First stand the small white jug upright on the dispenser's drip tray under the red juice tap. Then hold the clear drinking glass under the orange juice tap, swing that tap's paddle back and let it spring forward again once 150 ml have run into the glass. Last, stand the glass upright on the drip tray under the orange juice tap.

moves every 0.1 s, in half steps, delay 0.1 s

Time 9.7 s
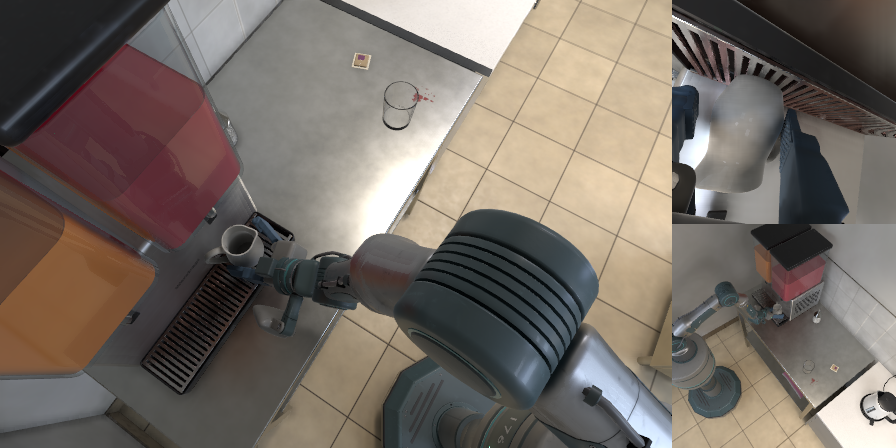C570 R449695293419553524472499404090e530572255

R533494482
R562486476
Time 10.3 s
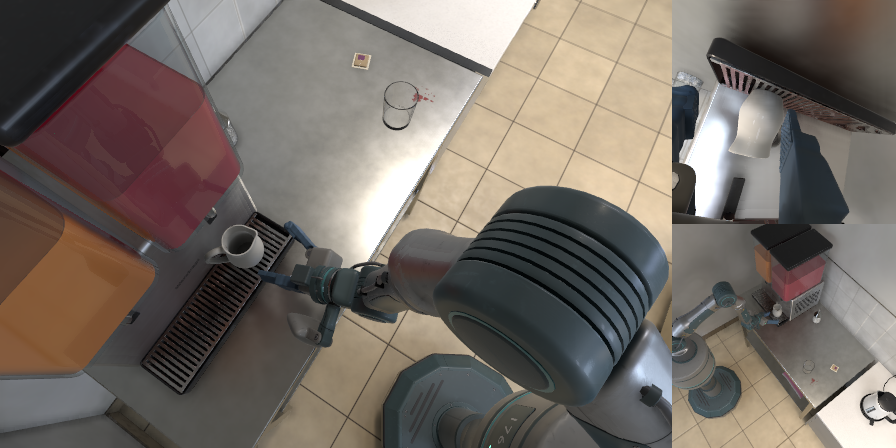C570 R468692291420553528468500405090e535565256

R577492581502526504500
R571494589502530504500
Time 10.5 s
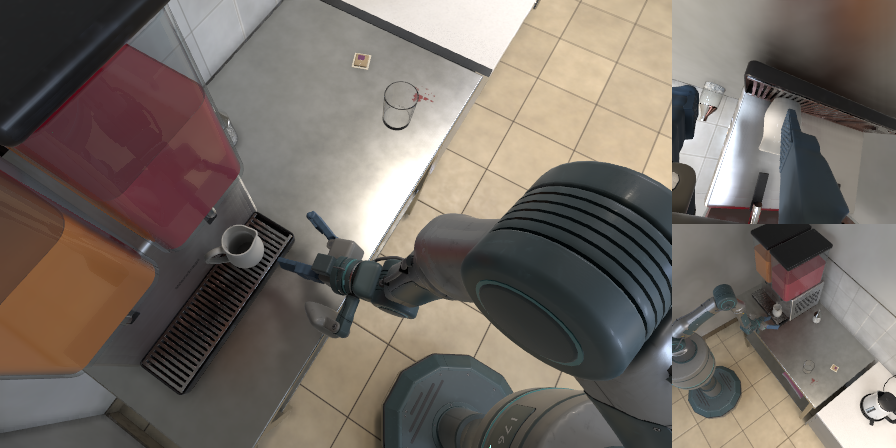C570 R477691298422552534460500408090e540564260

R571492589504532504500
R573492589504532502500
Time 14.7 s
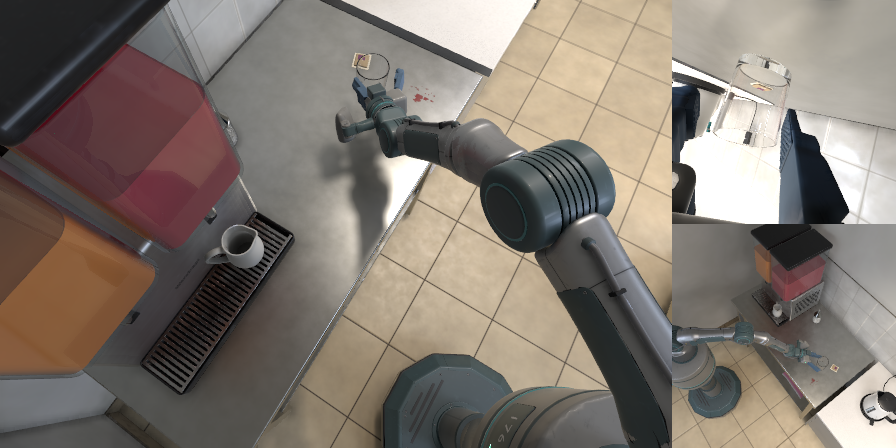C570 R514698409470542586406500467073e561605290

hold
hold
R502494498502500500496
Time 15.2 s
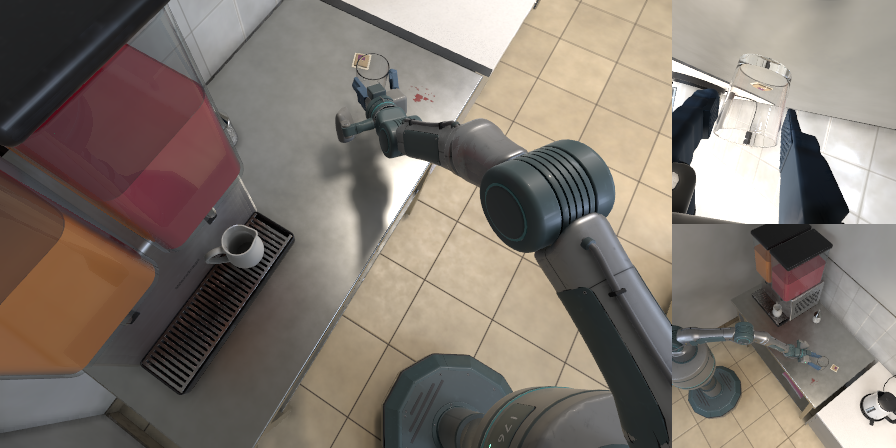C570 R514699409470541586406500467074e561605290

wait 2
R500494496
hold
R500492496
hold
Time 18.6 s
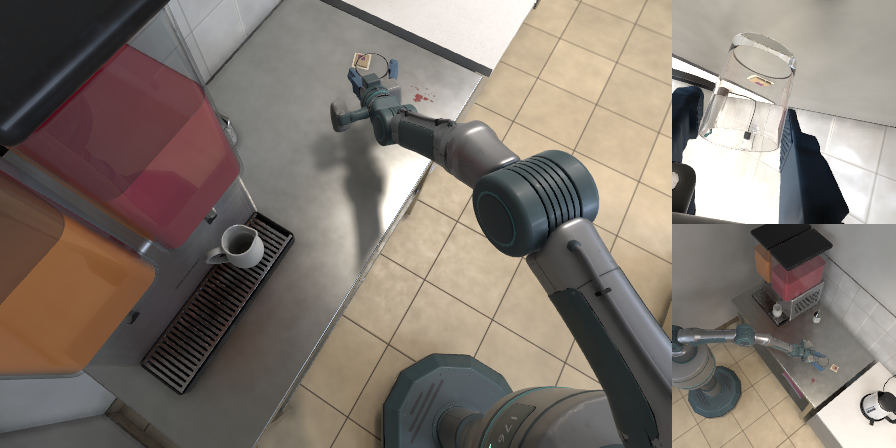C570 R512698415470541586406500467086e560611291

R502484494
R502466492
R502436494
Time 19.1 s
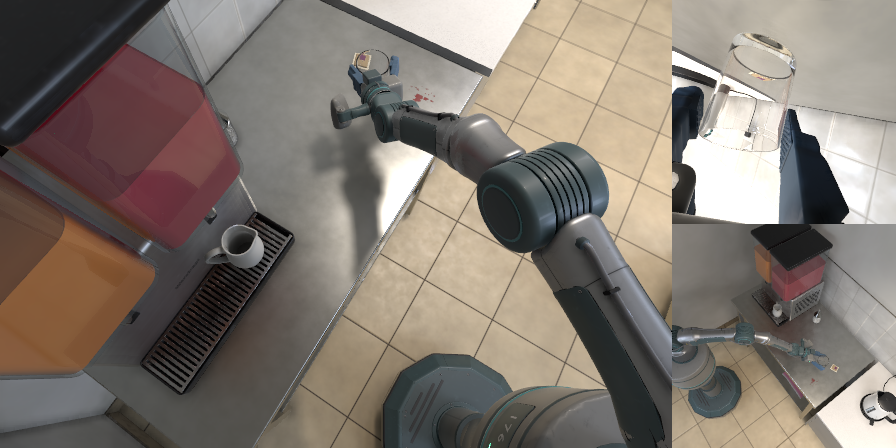C570 R512692415470542586406500467086e560605290

R502450492
R502474496
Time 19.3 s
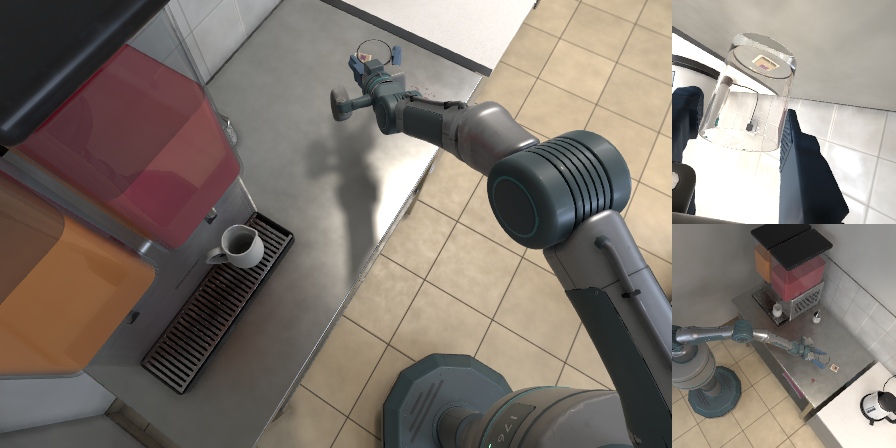C570 R512684414470542586406500467086e561598289

hold
hold
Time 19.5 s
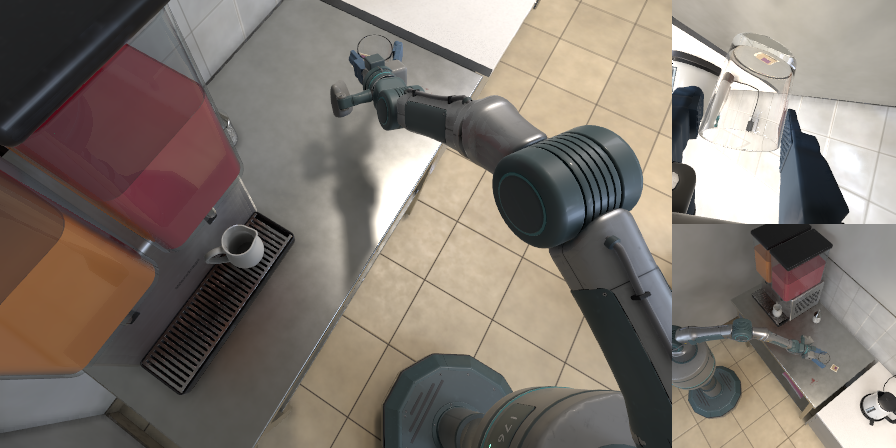C570 R512682414470542586406500467086e561596289

hold
R497492480502498500500
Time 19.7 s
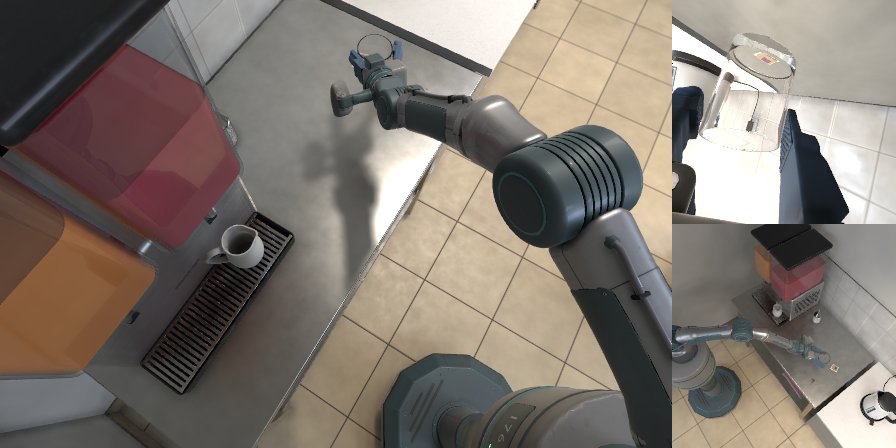C570 R512682414470542586406500467086e561596289

R489490459502496500500
R478486433500494500500
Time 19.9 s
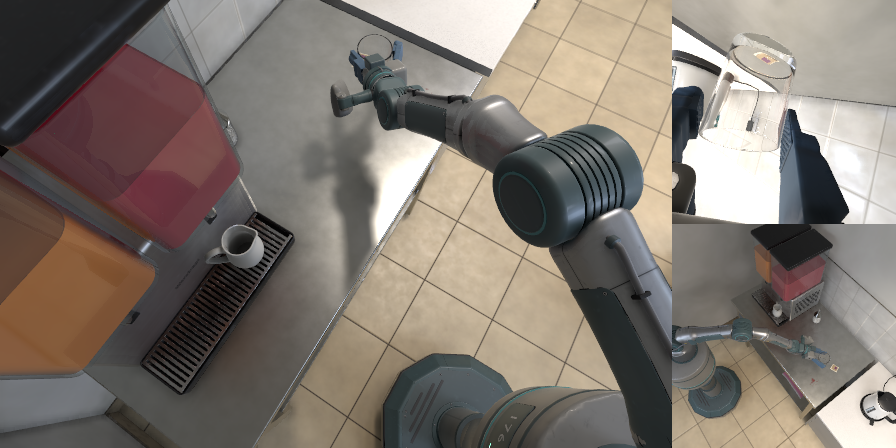C570 R512682413469541586406500467086e561595288

R471486412500494498500
R468484400500492498500
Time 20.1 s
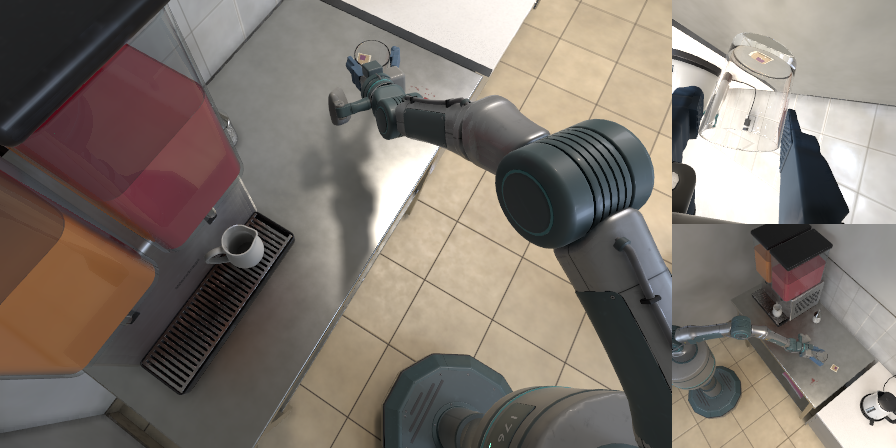C570 R509681407468541585406499465086e560590286

R465484394500492500500
R463482391500492500500
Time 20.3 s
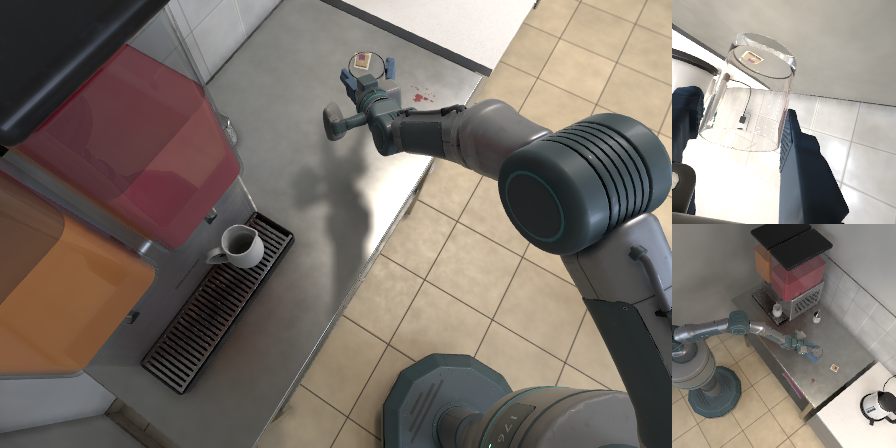C570 R505679394465541584408500462086e556579281

R463484391500490498500
R463484391500490498500
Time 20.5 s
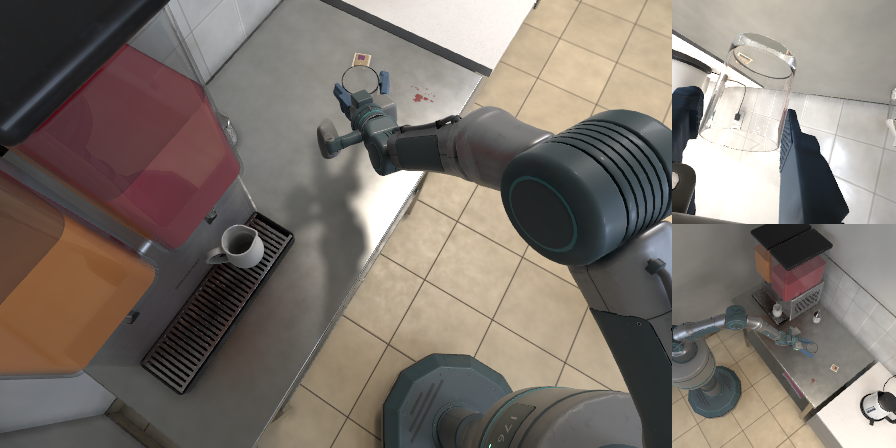C570 R501678383463541583409500459086e554574276

R463484391500490500500
R463484391500492500500
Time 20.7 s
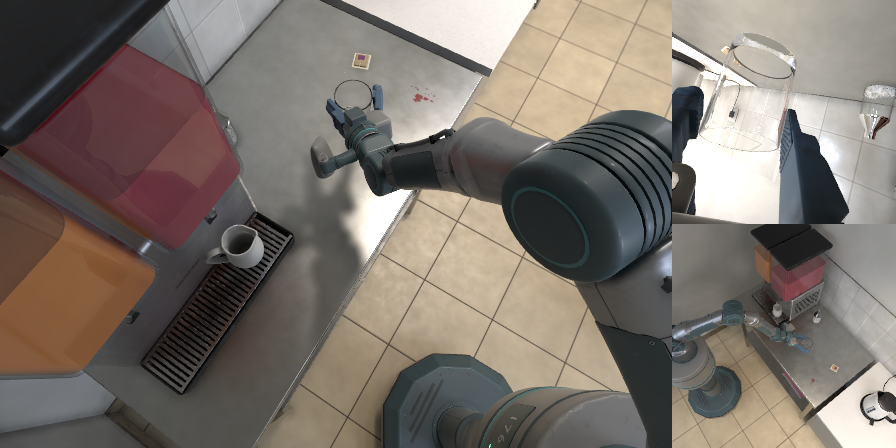C570 R497676372460541582410500456086e551569272

R463484391500490500500
R463484391500490500500
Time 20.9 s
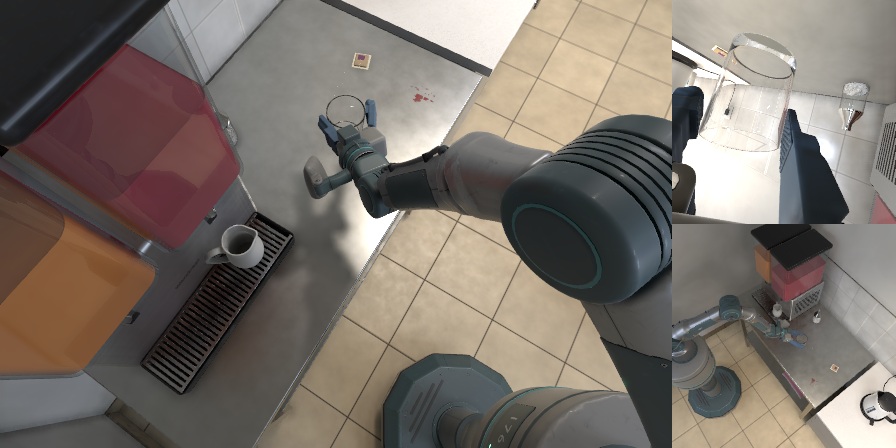C570 R494675363458541581411500454086e550567270

R463484391500490500500
R461486389500492500500
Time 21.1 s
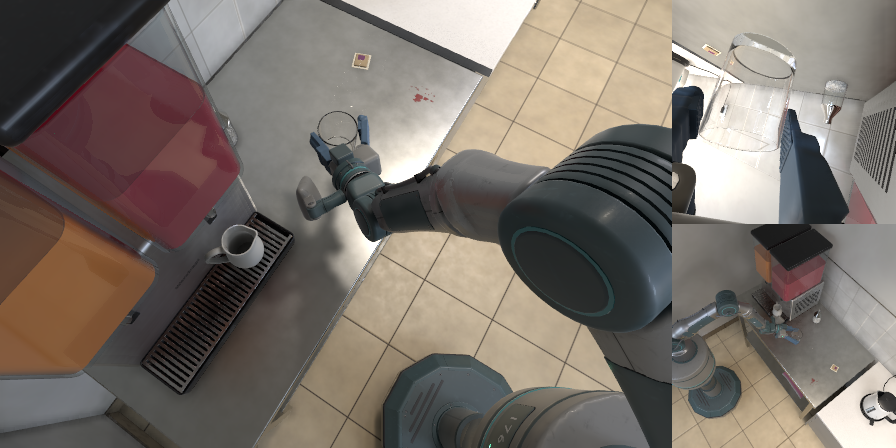C570 R490674352455541579413500451086e547563265

R461484389500492500500
R461484391502490500500
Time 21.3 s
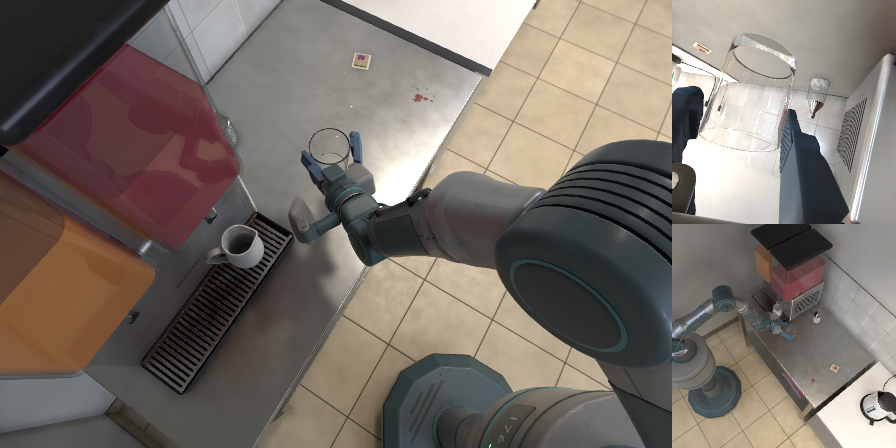C570 R485672338452541578415499448086e543558256

R463484391502490498500
R465484392500490498500
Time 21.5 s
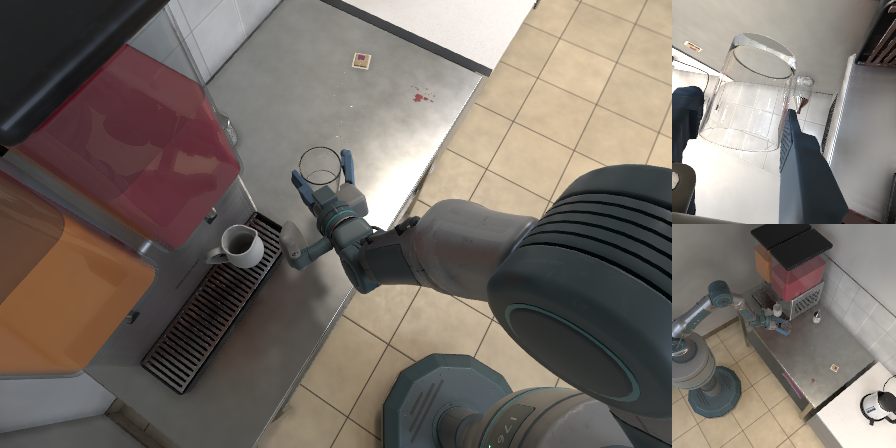C570 R482671330450541576416500446086e541557254

R463484389500490500500
R463484391500490500500
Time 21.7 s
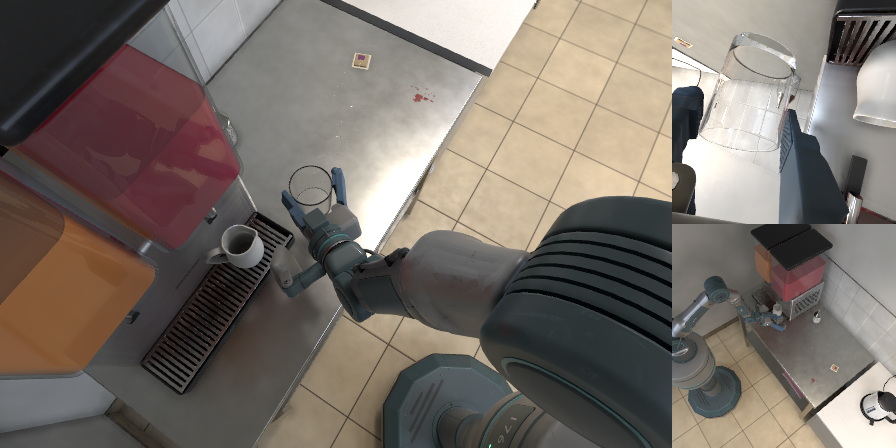C570 R478670319448541575418500443086e539554247

R463484391500490500500
R461484393500488500500
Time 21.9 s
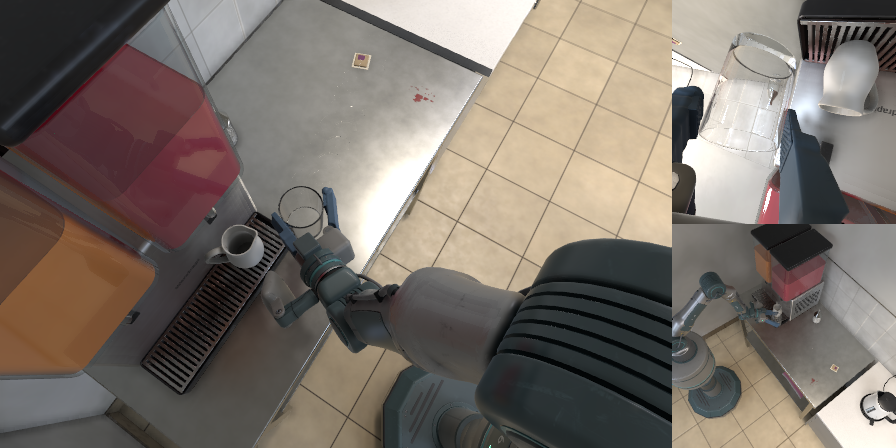C570 R474668307445541573420500440086e536552241

R461484393500486500500
R457482393500482500500
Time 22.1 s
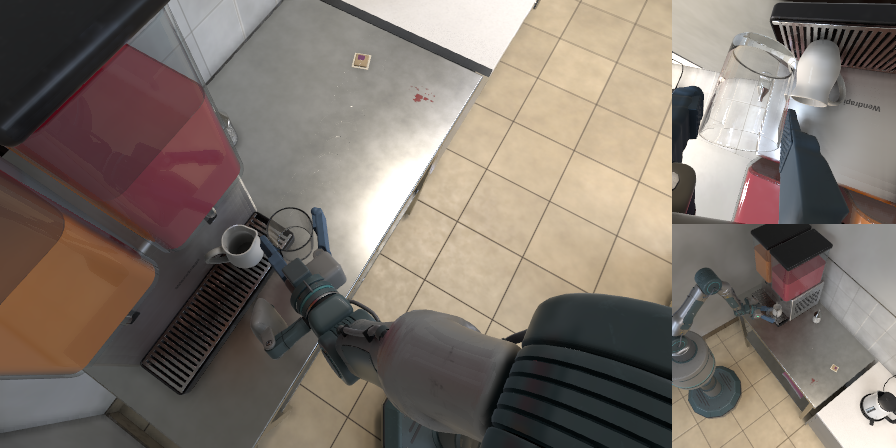C570 R469667296443541571422500437086e534550234

R457482393500478500500
R452482395500472500500
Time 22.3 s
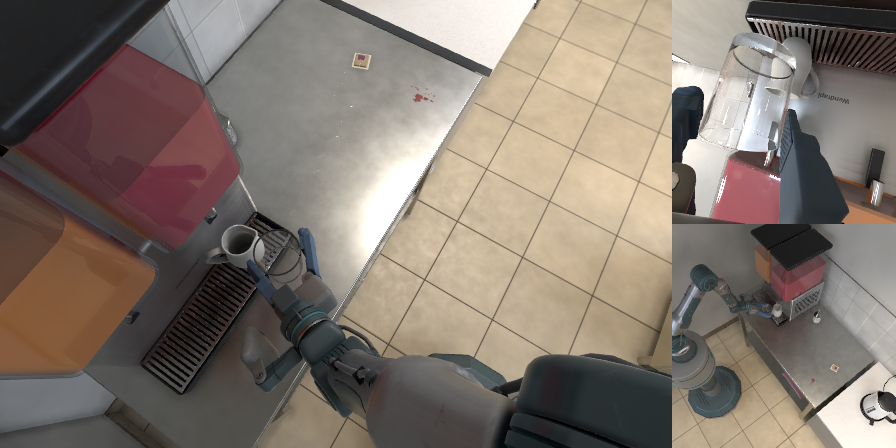C570 R465665285439541567426500433086e532548228

R450482397500468500500
R448484401500468500500
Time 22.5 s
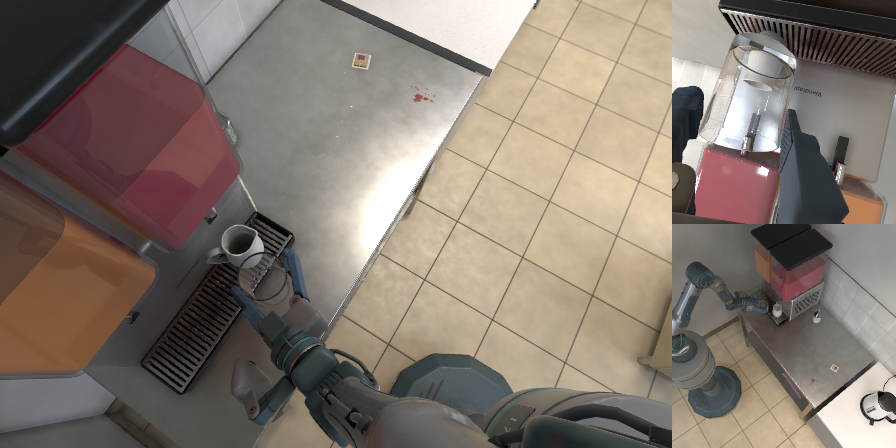C570 R458663271431541559435500424086e532546221

R444486406500470500500
R433490422500472500500
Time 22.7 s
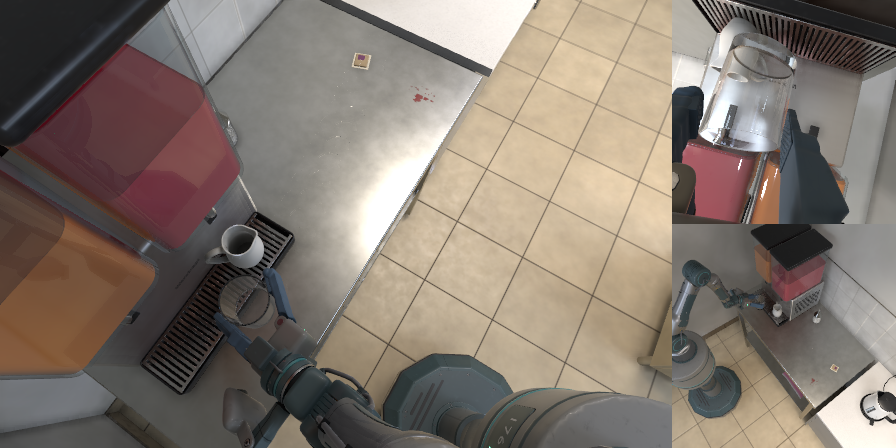C570 R454662263426541553441500419086e532545219

R424494439502476500500
R420500459502482500500
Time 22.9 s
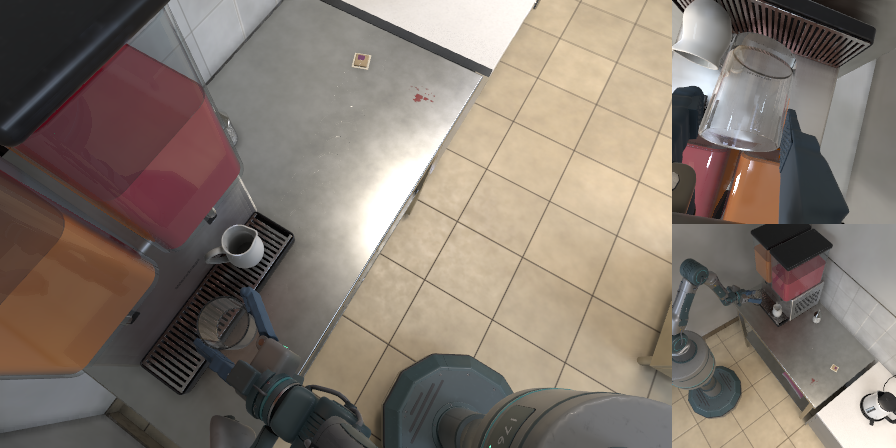C570 R447662254421541546450500414086e531545216

R424504473500488500500
R437502484500490500500
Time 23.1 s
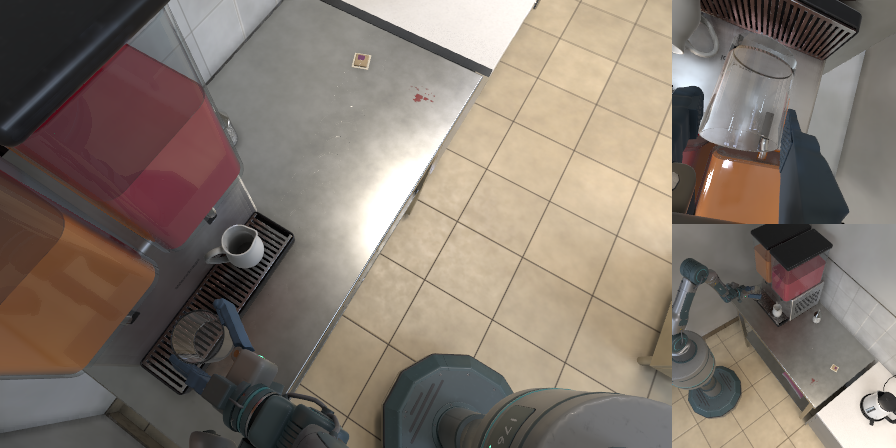C570 R438662249418541541455500410086e528548214

R457500489
R480496497
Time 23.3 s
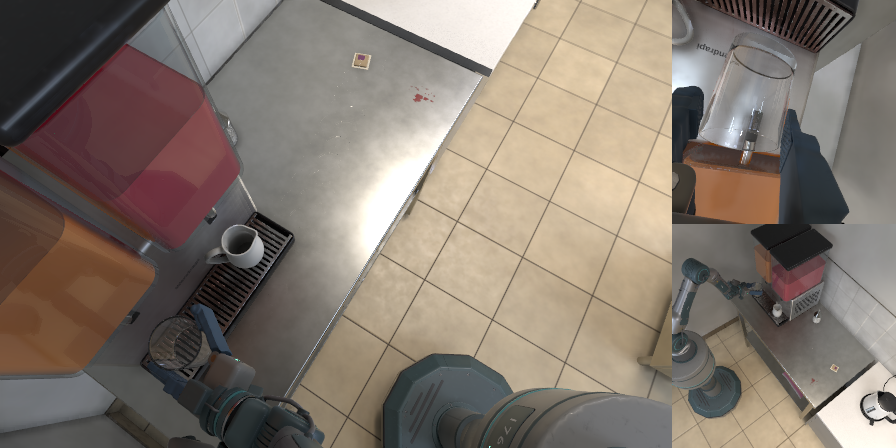C570 R431663247417541538459500409086e526550213

R496496500500498500500
hold
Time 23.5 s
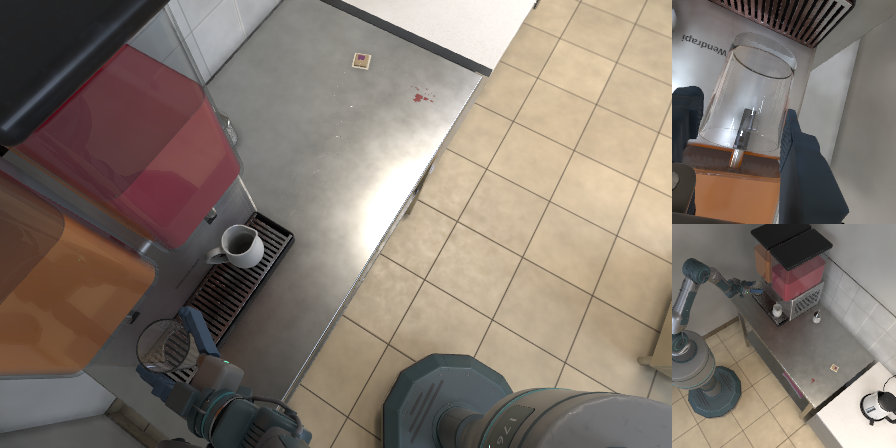C570 R428663247417541537459500409086e525551213

hold
hold
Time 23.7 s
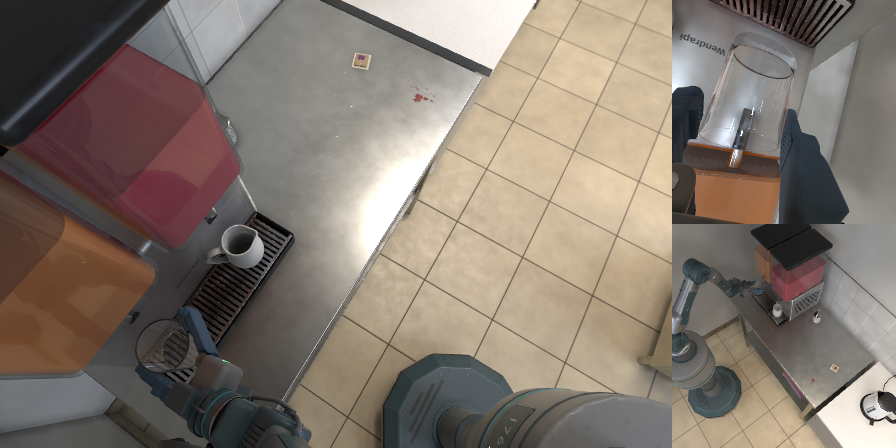C570 R428663247416541536460500408086e525551213

hold
R504496504
R504496506
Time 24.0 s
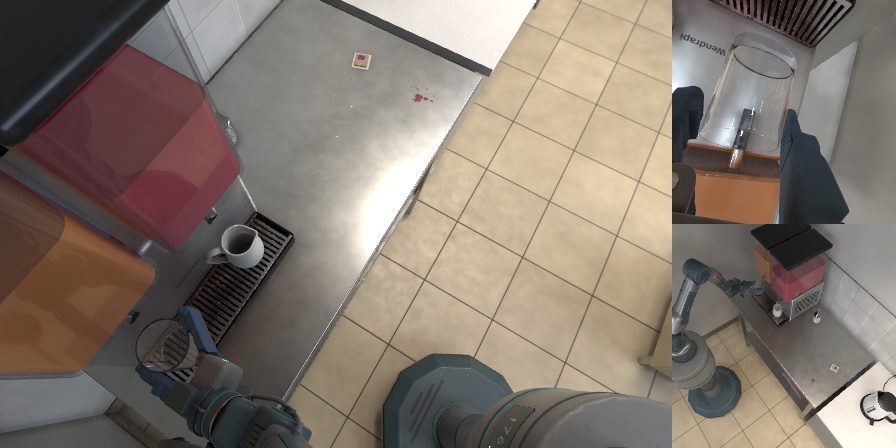C570 R427663247417541536460500408086e525551213

hold
hold
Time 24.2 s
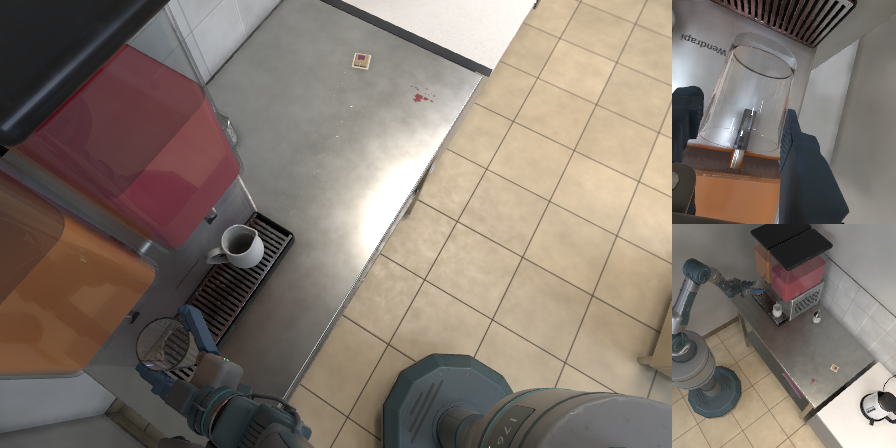C570 R428663247417541536460500408086e525551214

R504496500
hold
R502496502
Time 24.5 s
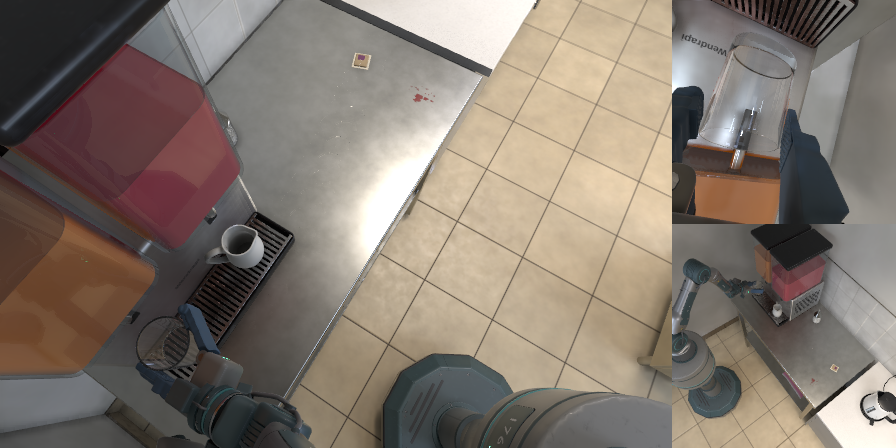C570 R428663247417541536460500408086e525551214

R494496508
R483494515
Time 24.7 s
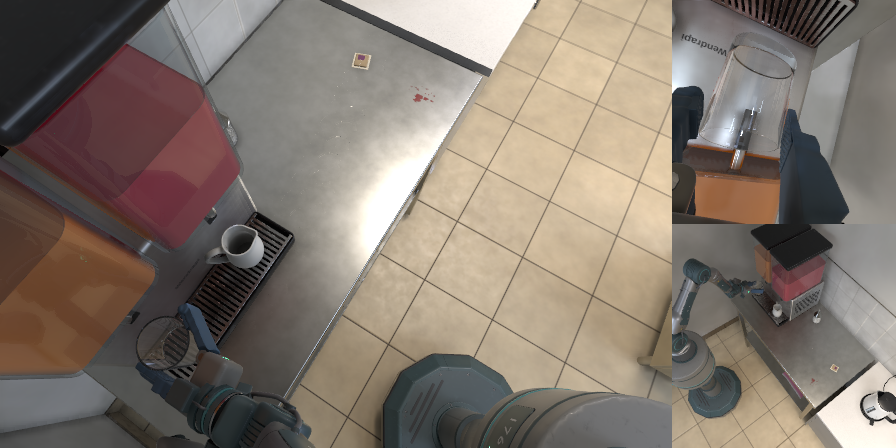C570 R427663248417541536460500408086e525551214

R477494521500500502500
R475492520
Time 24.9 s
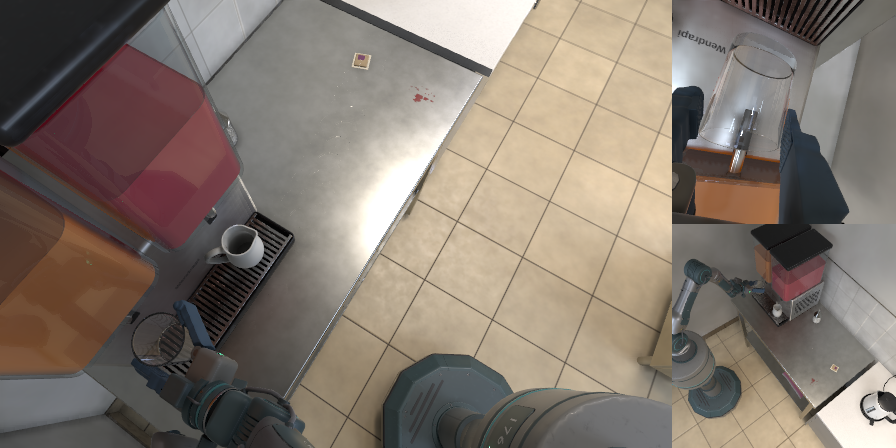C570 R424663250416541536460499408086e524553215

R479494517
R481494515500500500500
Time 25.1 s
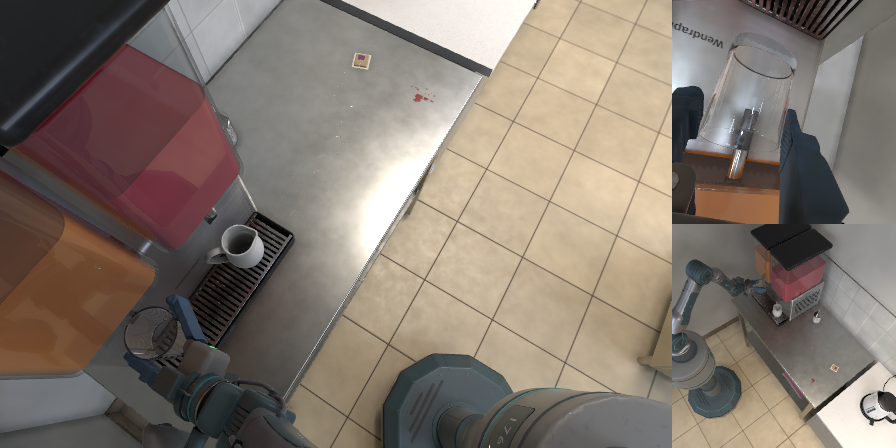C570 R422663252416541536460499408086e523553216

R485496513
R485496511
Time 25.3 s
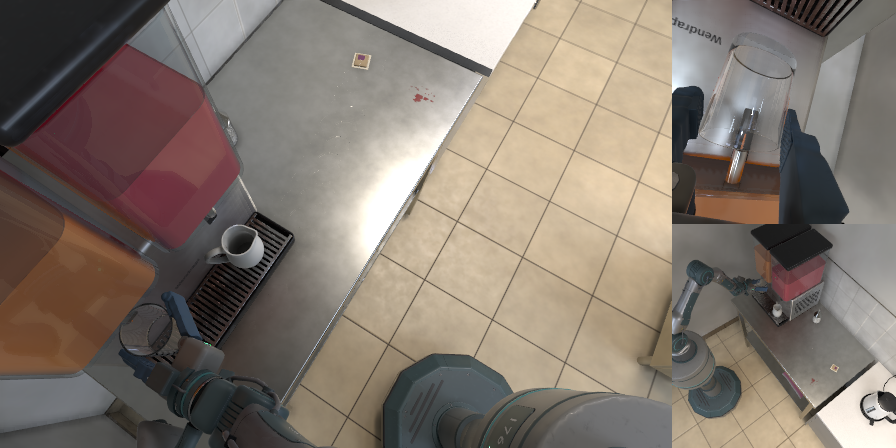C570 R420663253416541536460499408086e523554216

R489496509
hold
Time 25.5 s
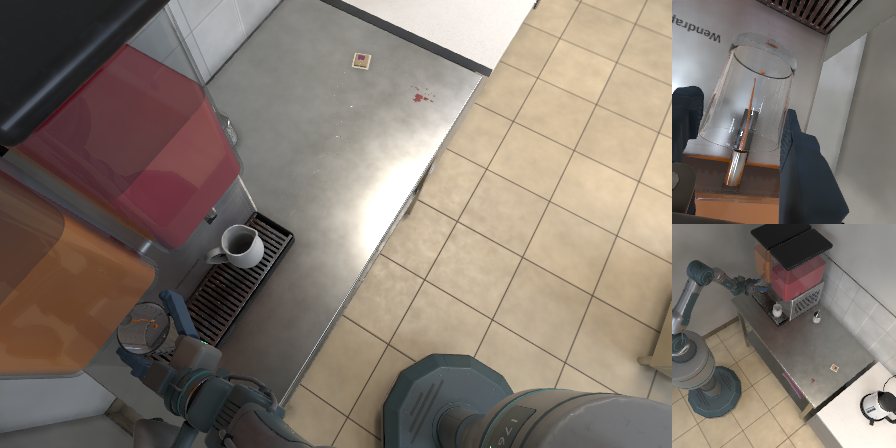C570 R419663253416541537459499409086e522555217

hold
hold
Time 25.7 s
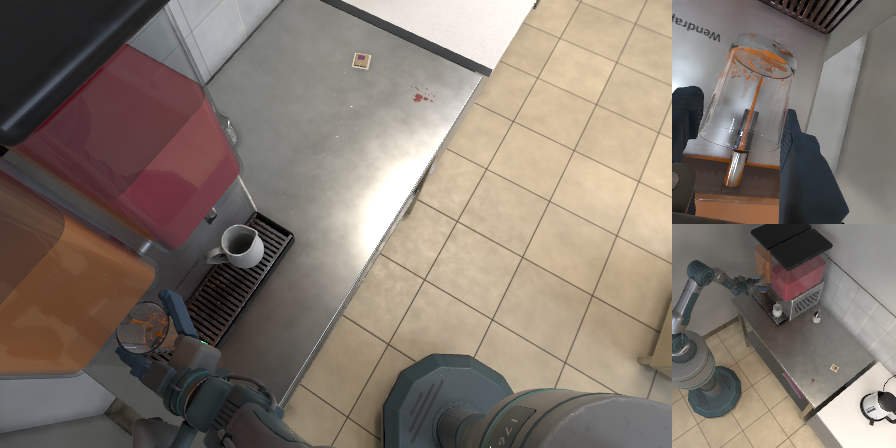C570 R419663253416541537459499409086e522556217

hold
hold
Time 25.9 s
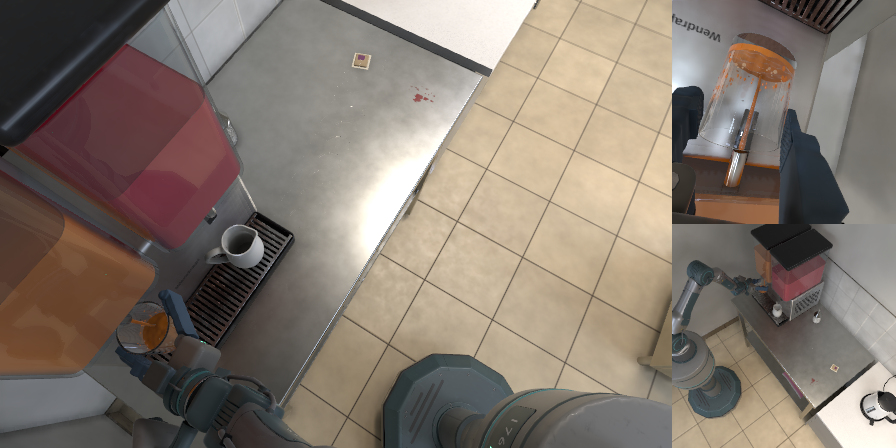C570 R419663253416541537459499409086e522556217

hold
hold
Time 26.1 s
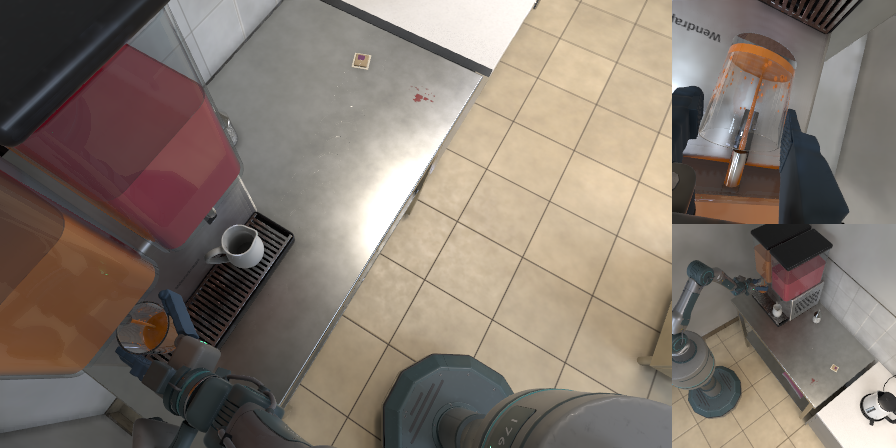C570 R419663253416541537459499409086e522556217

hold
hold
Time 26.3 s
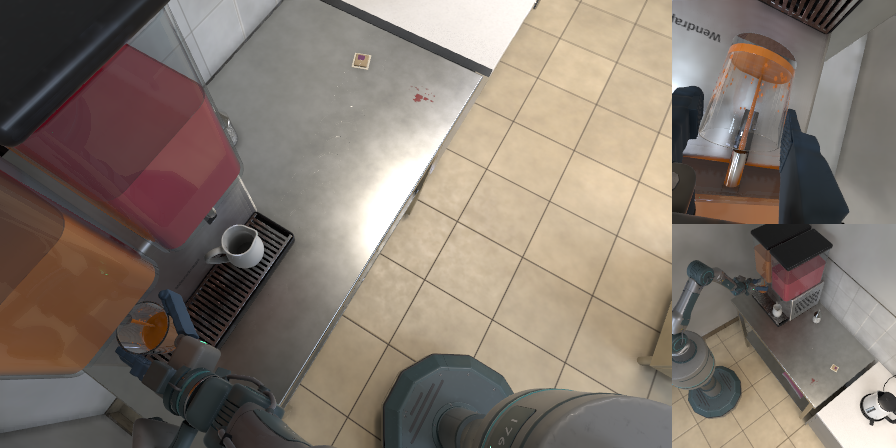C570 R419663253416541537459499409086e522556217

hold
hold
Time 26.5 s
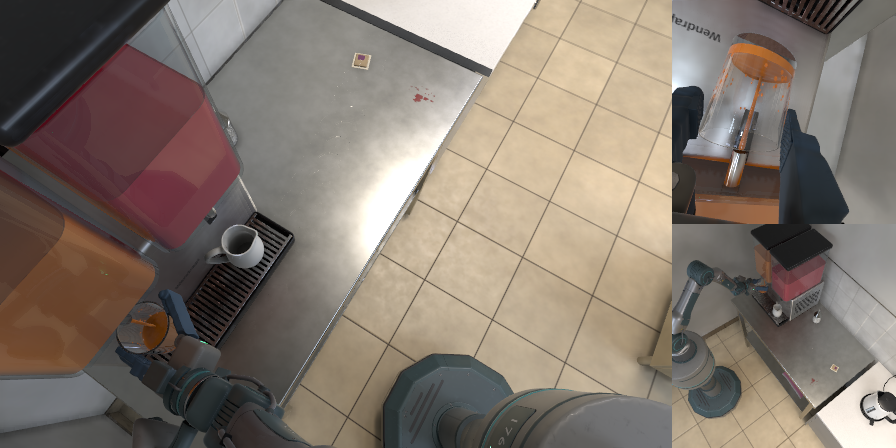C570 R419663253416541537459499409086e522556217

hold
hold
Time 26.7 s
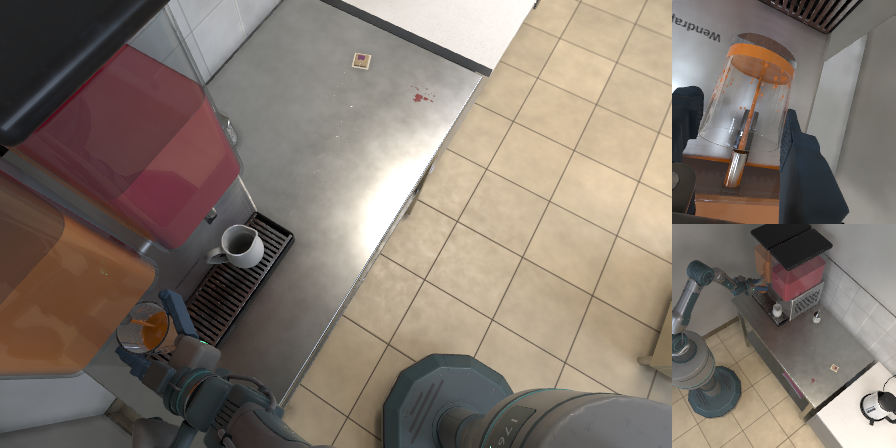C570 R419663253416541537459499409086e522556217

hold
hold
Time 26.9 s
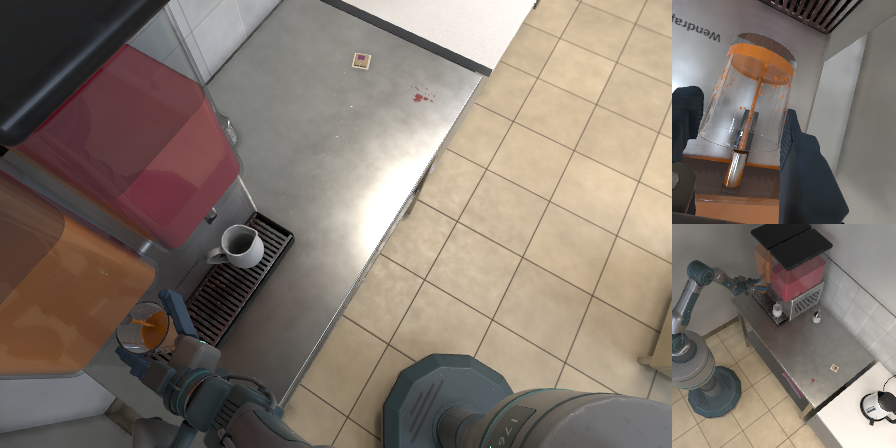C570 R419663253416541537459499409086e522556217

hold
hold
